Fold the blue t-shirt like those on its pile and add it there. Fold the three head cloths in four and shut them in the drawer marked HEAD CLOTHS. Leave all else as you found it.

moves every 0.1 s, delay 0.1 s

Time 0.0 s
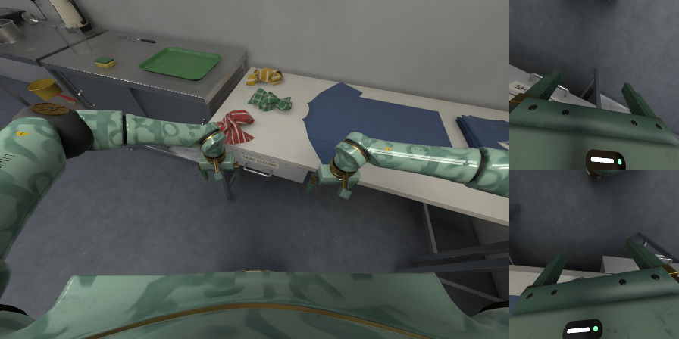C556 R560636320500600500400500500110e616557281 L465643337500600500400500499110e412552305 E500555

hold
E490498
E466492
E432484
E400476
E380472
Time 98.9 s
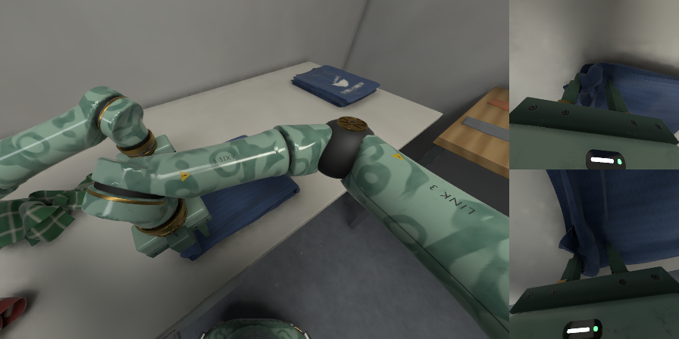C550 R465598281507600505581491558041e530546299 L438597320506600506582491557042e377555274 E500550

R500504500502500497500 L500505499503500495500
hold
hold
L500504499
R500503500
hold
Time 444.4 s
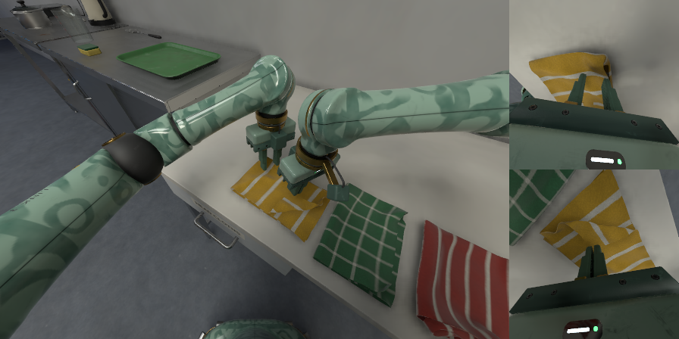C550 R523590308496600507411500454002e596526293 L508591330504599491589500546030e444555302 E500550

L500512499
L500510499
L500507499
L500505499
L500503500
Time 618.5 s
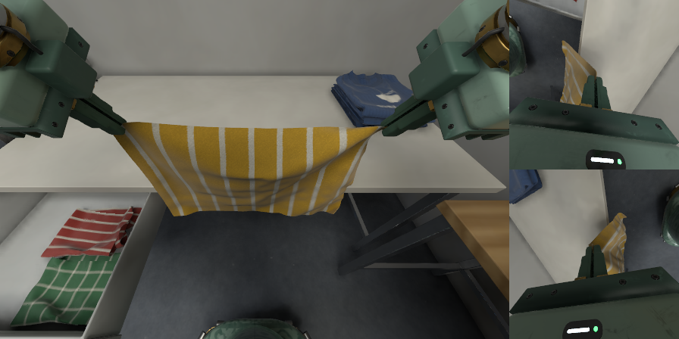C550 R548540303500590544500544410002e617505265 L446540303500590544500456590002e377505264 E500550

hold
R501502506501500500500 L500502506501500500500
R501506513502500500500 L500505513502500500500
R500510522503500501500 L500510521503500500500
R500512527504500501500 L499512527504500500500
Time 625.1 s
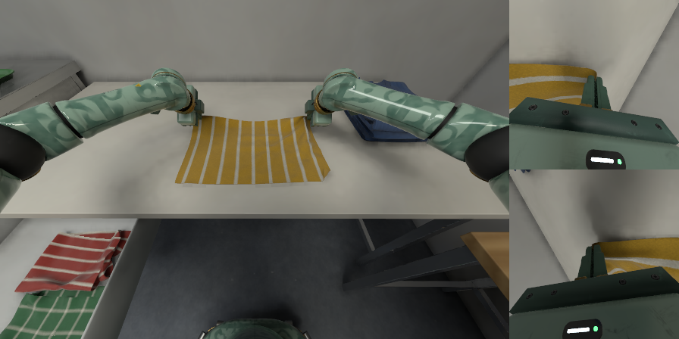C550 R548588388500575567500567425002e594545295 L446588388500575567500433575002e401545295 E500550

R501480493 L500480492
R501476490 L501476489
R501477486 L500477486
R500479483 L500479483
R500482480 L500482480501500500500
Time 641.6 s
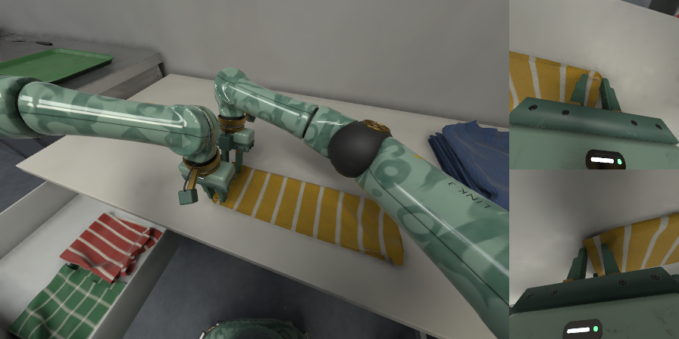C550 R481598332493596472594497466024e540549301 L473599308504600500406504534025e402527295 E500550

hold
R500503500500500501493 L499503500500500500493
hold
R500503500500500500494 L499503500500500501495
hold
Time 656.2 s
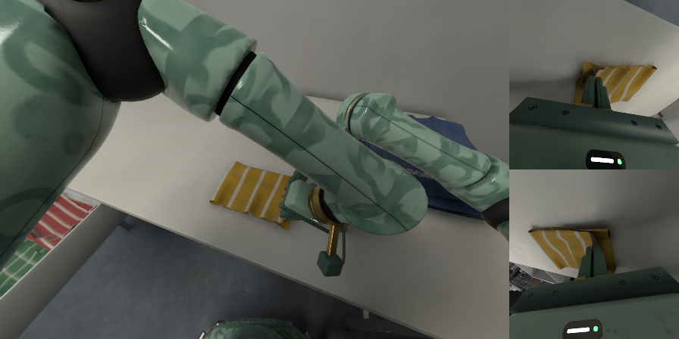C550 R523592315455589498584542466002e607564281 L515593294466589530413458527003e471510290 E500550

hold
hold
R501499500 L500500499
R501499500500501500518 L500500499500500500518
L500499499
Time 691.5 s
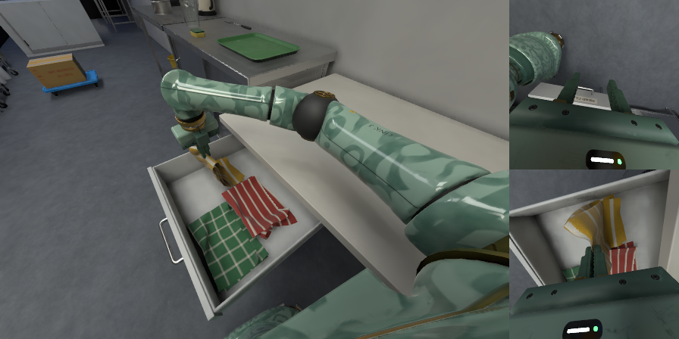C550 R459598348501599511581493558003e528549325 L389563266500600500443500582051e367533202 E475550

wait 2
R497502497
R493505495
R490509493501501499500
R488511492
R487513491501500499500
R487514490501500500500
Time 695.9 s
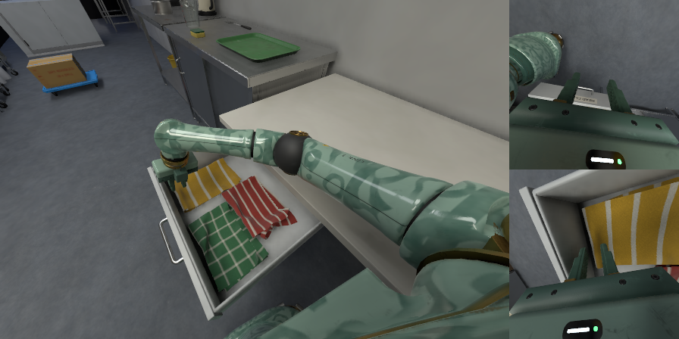C550 R434617331475597500578521559024e518562317 L389563266500600500443500582051e367533202 E475550

R504478500502500496500
R506479501502501495500
R507480500502501495500
R507483500502500496500
R506488501
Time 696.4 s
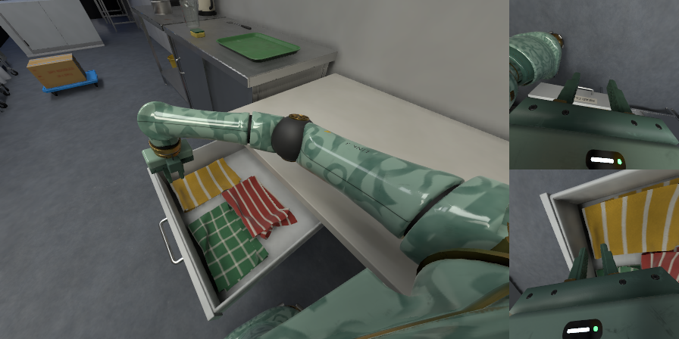C550 R437606332482598504580512558024e518555319 L389563266500600500443500582051e367533202 E475550

R503494501501500499500
R501498500
hold
hold
R506491498500501499500 L504499500501500499529
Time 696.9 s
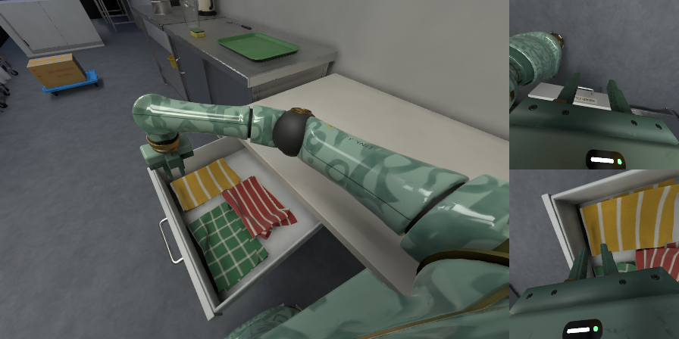C550 R438604332484599505580510559024e518554319 L389563266500600500443500582051e367533202 E475550

R512482496500502498500 L508500502501500498500
R519472495500503497500 L512500503502500497500
R525466495499503496500 L515501504503500497500
R530463495499503495500 L518501505503500496500
R533465495499503495500 L521502506503500496500
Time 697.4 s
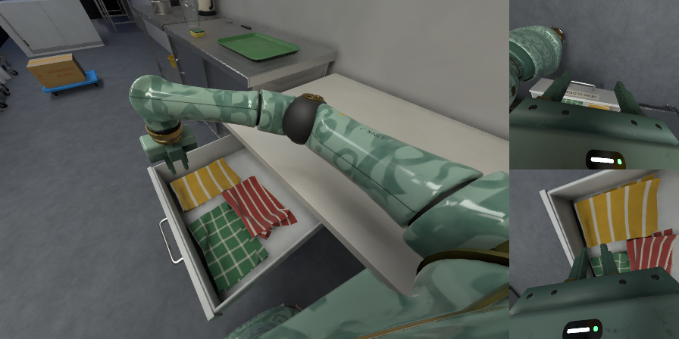C550 R446591330488599506583507555024e526544324 L394564268505600503443500582080e367534204 E475550

R537469495499504495500 L523502507503500495500
R540473495499505494500 L525502508503500495500
R543479496500504495500 L527503509503500495500
R545484497500504497500 L528503509503500496500
R546487499500504498500 L528502509503500496500
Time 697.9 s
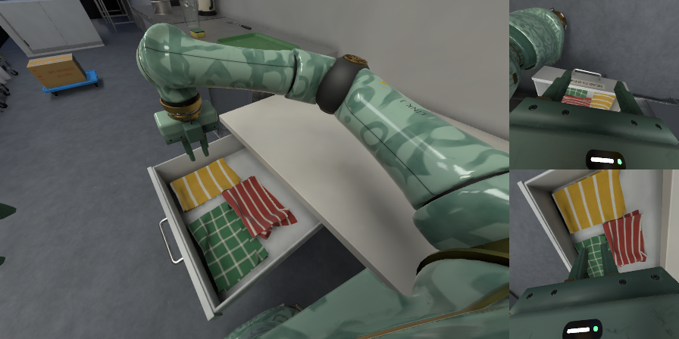C550 R467577327496600506587500549024e543533329 L407565273513599509442500582080e367536210 E475550

R547488501500504498500 L528502509503500496500
R547489502500504498500 L529503510503500496500
R547490502500504498500 L529503511503500496500
R547492503500504498500 L529503511503500496500
R547493503501504499500 L529504511503500496500
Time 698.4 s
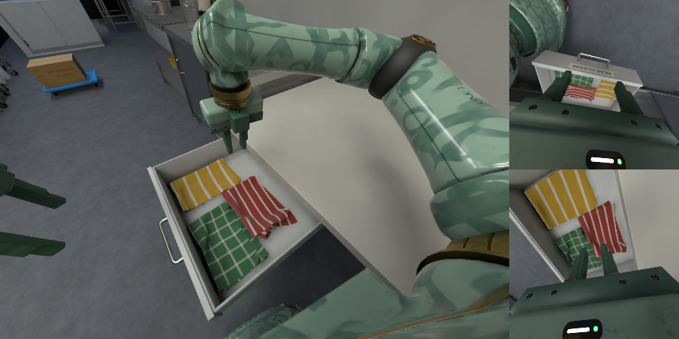C550 R491572328498600508590498543024e566528328 L422567278520597514442500582080e369538219 E475550

R548493504501503499500 L531504511503500497500
R548494505500503498500 L532504512502500497500
R548496505500504498500 L533505513502500496500
R547497505500505498500 L533507515503500495500
R547497506501505499500 L536508517504500495500e514515528
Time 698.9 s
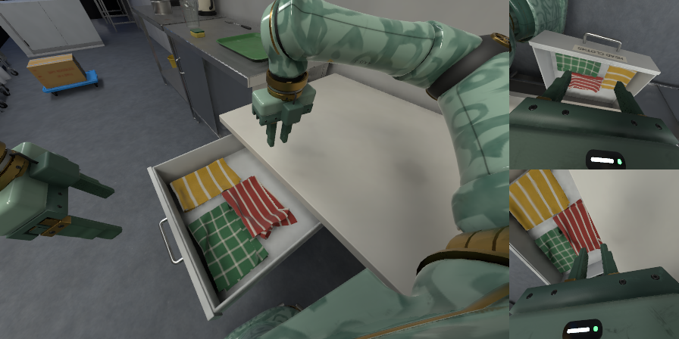C550 R516569331501600509593496536024e589528321 L439570285526595518442501582080e373541233 E475550

R547498506502506499500 L537510518504499496500e517517530
R547500507503507499500 L538513520505499496500
R545500507503508500500 L539516521505500495500
R542500506502508500500 L538518521505500495500
R540500506502507500500 L537520521505500496500
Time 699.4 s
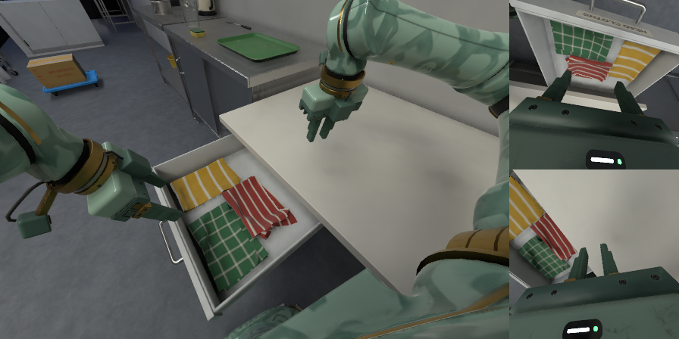C550 R540569334502599513597495524024e609531308 L459577296533591524442499582080e384551248 E475550

R538499506502506499500 L535522521505500496500
R536499506503507499500 L535523521504499496500
R533499507503507500500 L534523521504499496500e528530515
R532500507502506500500 L533524522505500497500
R531500506502506500500 L533525522505500497500
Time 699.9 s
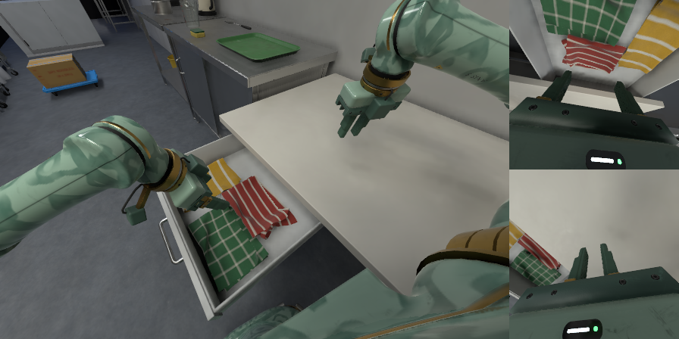C550 R560569338503598517599494512024e620535295 L478589307539587531442498581080e398565258 E475550

R529500506502506500500 L532526521504499497500
R527499506502505500500 L532526521504499496500
R526499507503505499500 L530526521504500497500
R521499505502505499500 L524522517503500498500
R514500503501503500500 L517515512503500498500
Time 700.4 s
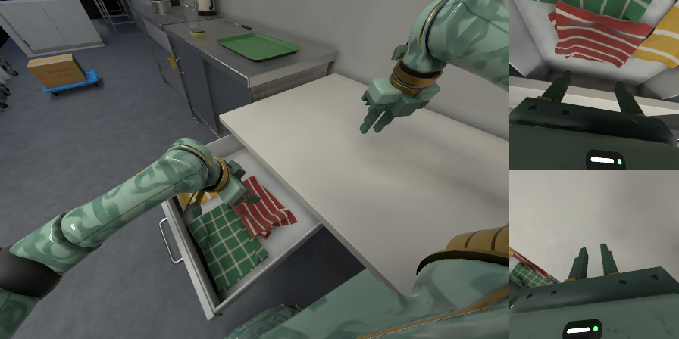C550 R575569341506598520600494502024e625537286 L495603319544582536441496581080e413577261 E475550

R507500502501501500500 L508508507
hold
hold
hold
R500499499
hold
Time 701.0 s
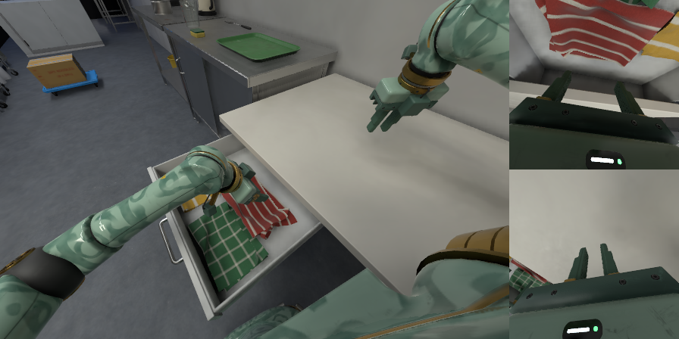C550 R577569342506598521600494500024e625537285 L498606321545581538441495581080e416578261 E475550

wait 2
Le496493502
Le489478508
L499499500e486465512
Le487460513
Le490458512
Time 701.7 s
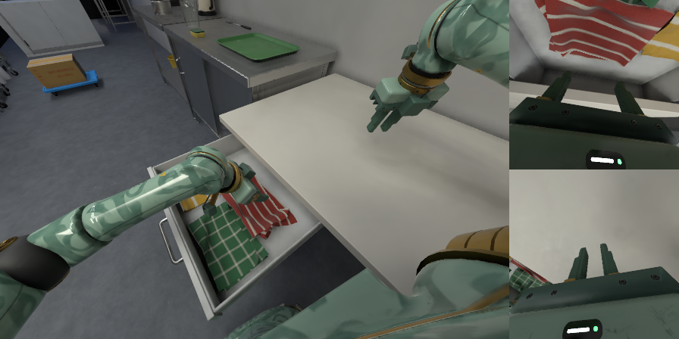C550 R577569342506598521600494500024e625537285 L498606322545581538441495581080e411566265 E475550

Le494457512
Le498457511
Le502457509
L500499499500500500500e504465507
Le503482503
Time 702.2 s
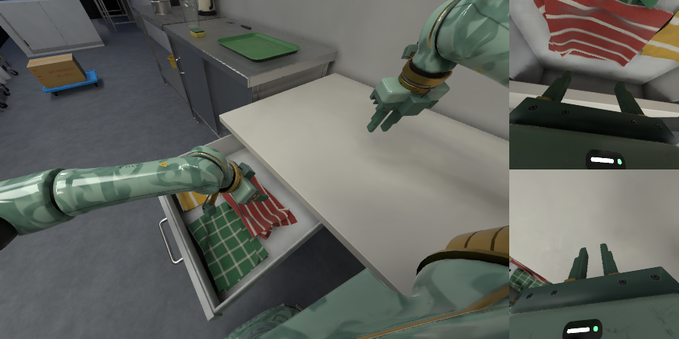C550 R577569342506598521600494500024e625537285 L498606322545581538441495581080e410544271 E475550

hold
L500499500
hold
hold
L502502501
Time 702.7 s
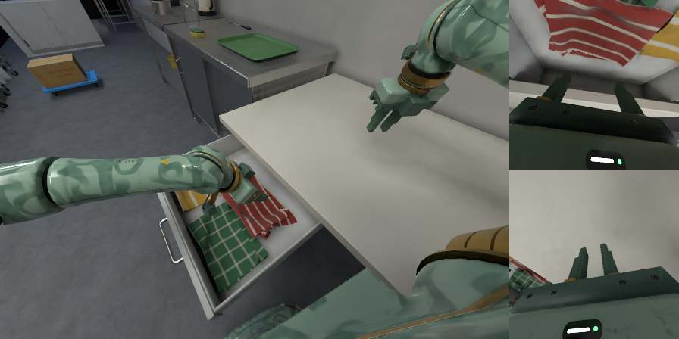C550 R577569342506598521600494500024e625537285 L498606322545581538441495581080e410543271 E475550

L504506503
L508510505501500499500
L511514508
L512516509501500499500
L512516509501500498500
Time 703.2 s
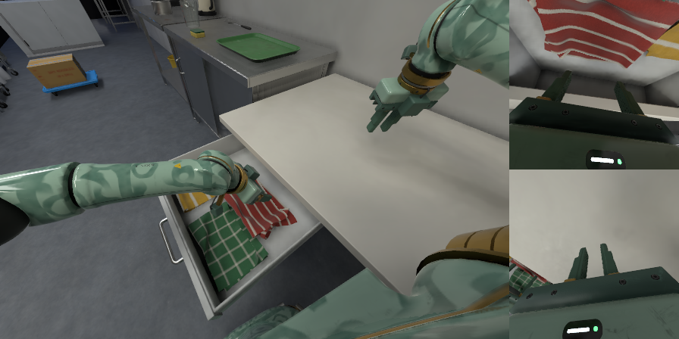C550 R577569342506598521600494500024e625537285 L503612325546580539441495581080e415549272 E475550

L511517508
L512517508
L512517508
L511518508
L509515507
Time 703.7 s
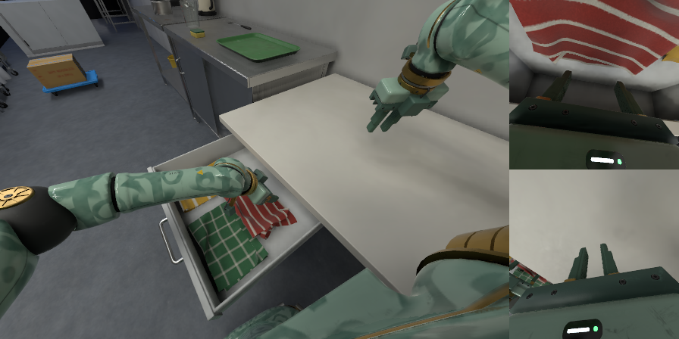C550 R577569342506598521600494500024e625537285 L509622330547579539441496581080e424557274 E475550

L506511505
L504506502
hold
hold
hold
L500501500501500500500
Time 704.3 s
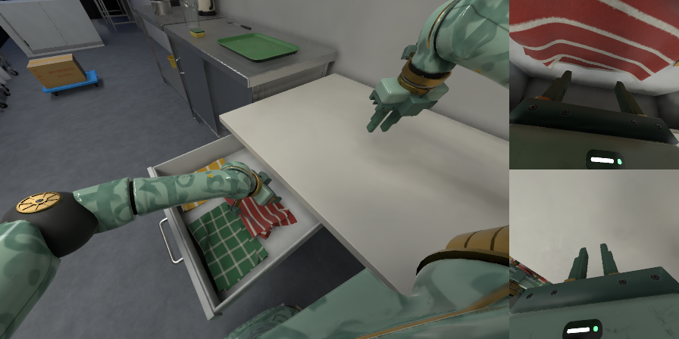C550 R577569342506598521600494500024e625537285 L511625331547579539441495581080e427559274 E475550

L500503500
L500505500501499500500
L501505500
L501505500501500500500
L501505500502500500500
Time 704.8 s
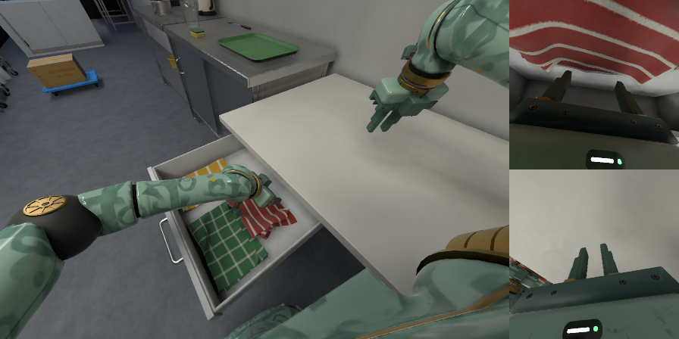C550 R577569342506598521600494500024e625537285 L511628331547578541441494580080e427561273 E475550

L501505500
L502504498
L503502497501499500500
L503501496
L503501496502500500500
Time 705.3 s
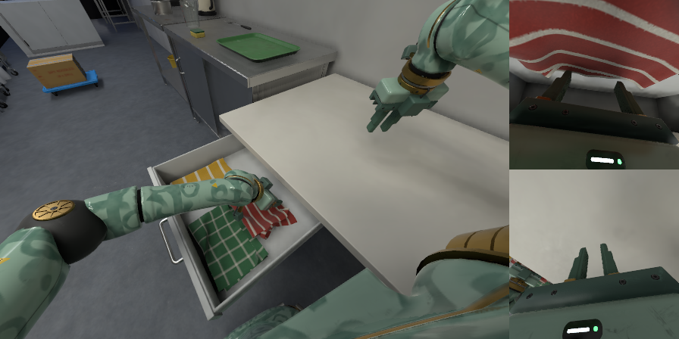C550 R577569342506598521600494500024e625537285 L512630331547577543440493579080e428564273 E475550

L504501496
L504500495
L504499495
L503499495
L504499495
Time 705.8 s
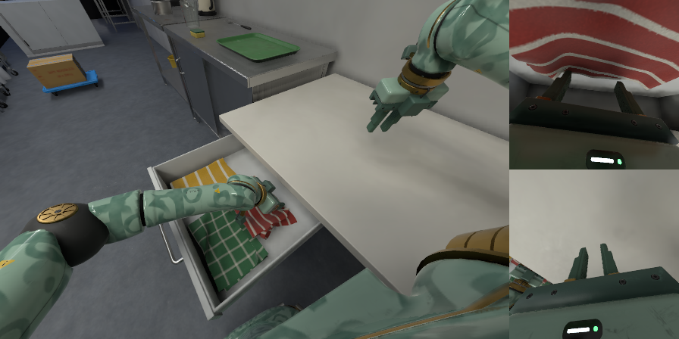C550 R577569342506598521600494500024e625537285 L514630328547577544440492580080e428565272 E475550

L504500495
L504500495
L503499495
L503499495e502498502
L504500495
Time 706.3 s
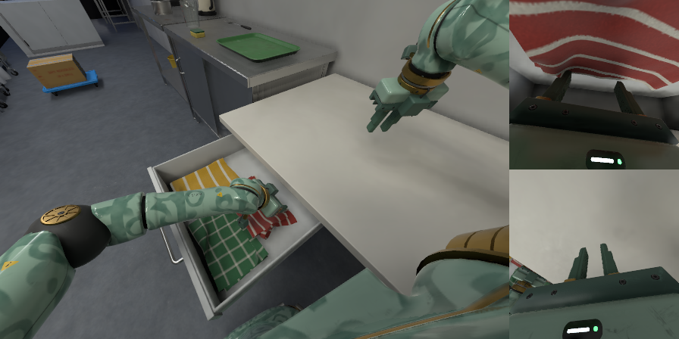C550 R577569342506598521600494500024e625537285 L516630326547577544440491580080e429565272 E475550

L504499495
L504499495
L504499495
L504499495
L504499495
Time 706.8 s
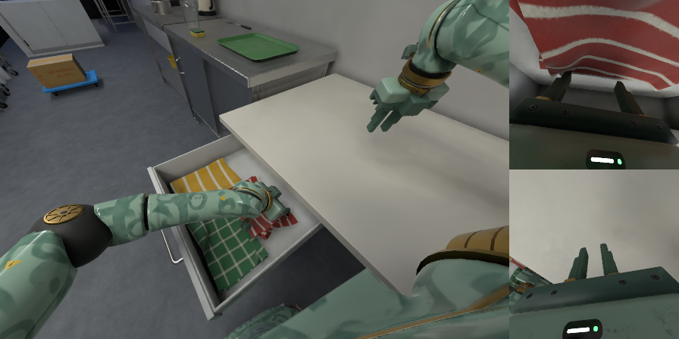C550 R577569342506598521600494500024e625537285 L518630323547577543440491580080e429566272 E475550

L504499495
L504499495
L504500495
L504500495
L503499495
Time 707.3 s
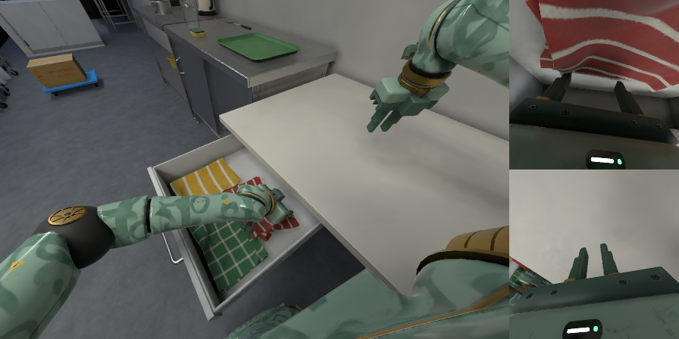C550 R577569342506598521600494500024e625537285 L520630321547577543440492580080e430567272 E475550

L502499497
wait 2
L500500499
hold
L501499498
L503499496499500500500
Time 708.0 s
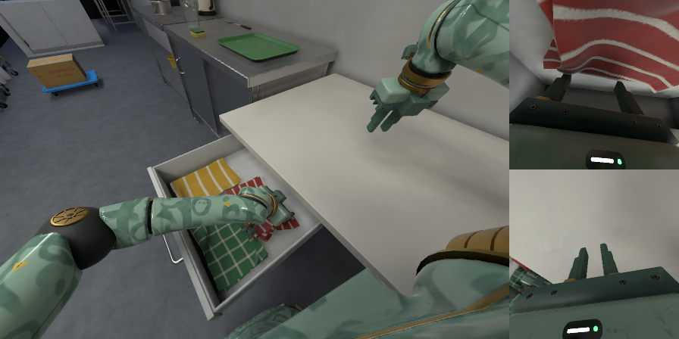C550 R577569342506598521600494500024e625537285 L521630320547577543440492580080e431567272 E475550

L504499495
L504499495
L504498495
L503498495499500500500
L503499495
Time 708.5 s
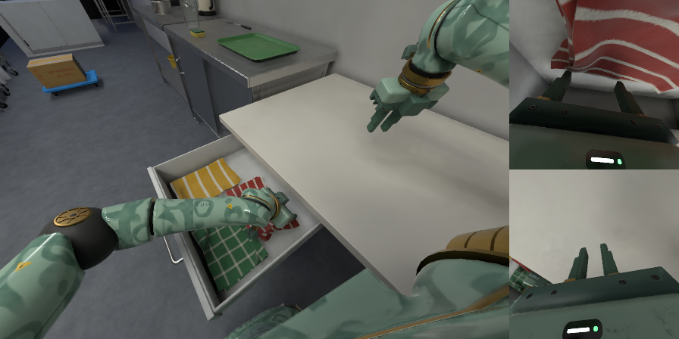C550 R577569342506598521600494500024e625537285 L523629318547577543440492580080e432567272 E475550

L504498495
L504497495
L504497495499501499500
L503497495
L502496496
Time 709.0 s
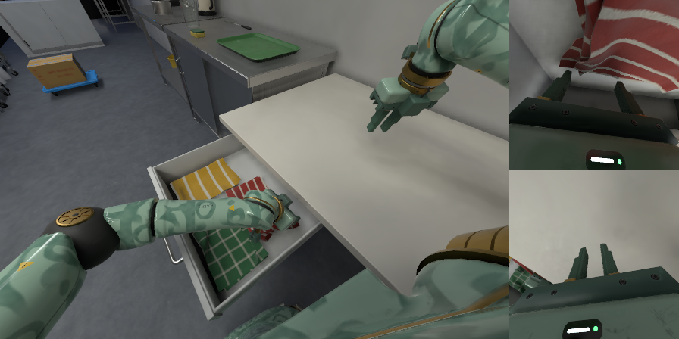C550 R577569342506598521600494500024e625537285 L525628315548578541441494580080e432567272 E475550

L502496496
L502496496
L502495496
L500494497
L499495497
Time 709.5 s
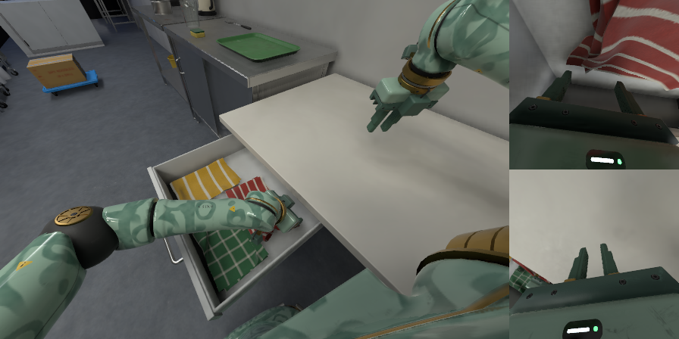C550 R577569342506598521600494500024e625537285 L526626313548578541441494580080e432567272 E475550

L498495497
L498494497
L498494498
L497495498
L497495498
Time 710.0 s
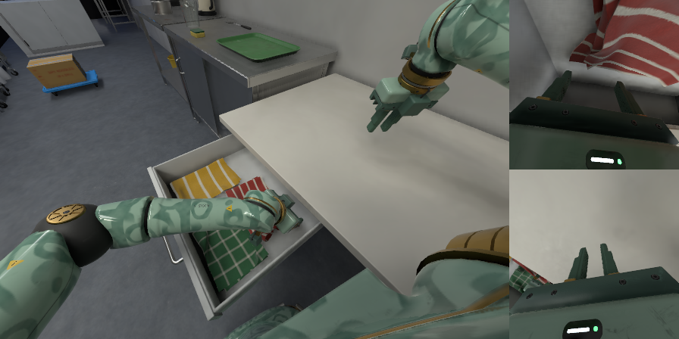C550 R577569342506598521600494500024e625537285 L525623312548578541441494580080e430565273 E475550

L497495498
L497495498
L497495498
L497496499
L498498500499500500500
